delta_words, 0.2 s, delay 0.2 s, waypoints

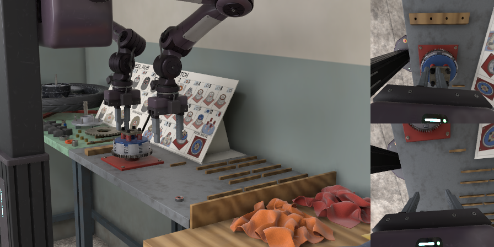R -51 377 1564, 0 100 1, 84 0 55, 66. L -207 388 1764, -2 100 -1, 89 2 46, 17. Base. Camera 508, 0 21 98, 100 0 0

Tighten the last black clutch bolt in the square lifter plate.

R right 0 tipnear 1 L right 0 tipaway 1 ccw 53 tipleft 1 B500500500
